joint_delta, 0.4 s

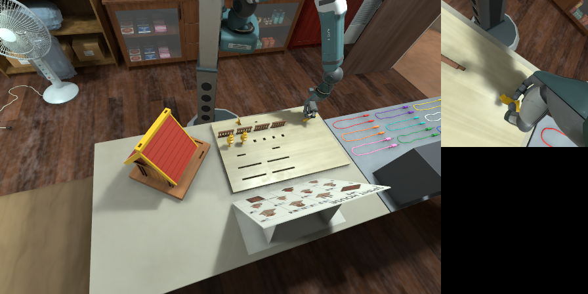R joints 41 52 97 29 -138, 440 -370 852, 10 -62 -78, -8 78 -62, 3, tips 18 33 107, 18 57 108, 6 44 65. Torso joints 706. Base. Camera -46 -1061 1588, 5 55 -84, 100 4 8

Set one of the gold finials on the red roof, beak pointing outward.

R501460624258581497t500504498i501497498m500500500 B500500500
